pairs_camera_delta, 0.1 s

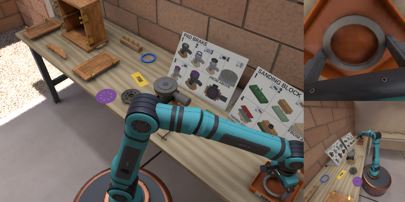R 516 347 1096, 5 70 71, -24 -68 69, 103. Base. Camera 1084, -5 -70 -71

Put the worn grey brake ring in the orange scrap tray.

position x=+2 y=+10 z=+11 rotation rx=+0.0 ry=+0.1 rz=-0.1 grip=-10 | base forward=+0 left=+0 turn_left=+0.0
